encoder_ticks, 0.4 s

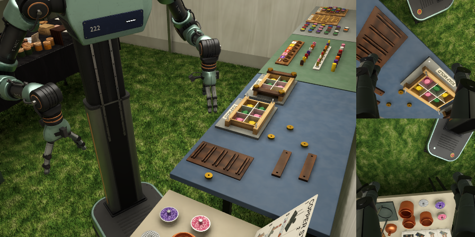R joints -28 32 132 29 -98 -91, 268 -311 192, 0 1 -100, -38 92 1, 126, tips 0 -75 146, 12 74 147, -12 74 147. L joints -29 34 132 30 -97 -3, 267 309 193, 0 0 -100, -91 42 0, 126, tips 0 75 145, 12 -74 147, -12 -74 147. Torso joints 931. Base. Camera 1189 -442 881, -70 45 -55, 56 83 -4
1728,2416,3546,2374,929,1008,126,0,-75,146,12,74,147,-12,74,147,1720,2436,3546,2387,945,2013,126,0,75,145,12,-74,147,-12,-74,147,931,0,0,2048

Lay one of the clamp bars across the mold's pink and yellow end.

1728,2421,3544,2379,933,1010,126,0,-75,146,12,74,147,-12,74,147,1723,2430,3547,2382,939,2010,126,0,75,145,12,-74,147,-12,-74,147,931,23,108,1974
